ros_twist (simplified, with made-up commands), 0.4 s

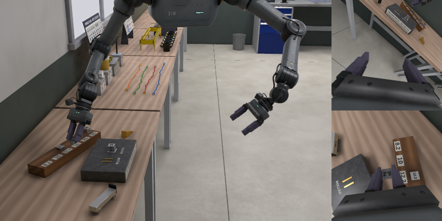R 380 -551 124, 52 -36 -78, -56 -83 0, 27. L 460 154 168, 0 -80 -59, -94 -20 27, 94. Base. Camera 1989 -425 871, -92 16 -37, 17 99 0

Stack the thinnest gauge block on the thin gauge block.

right_twist: {linear: {x: -0.002, y: 0.234, z: 0.023}, angular: {x: -0.02, y: -0.03, z: 0.55}}
right_gripper: {position: 0.001}
left_twist: {linear: {x: 0.000, y: 0.000, z: 0.000}, angular: {x: 0.00, y: 0.00, z: 0.00}}
left_gripper: {position: 0.094}
cmd_vel: {linear: {x: 0.000, y: 0.000}, angular: {z: 0.000}}
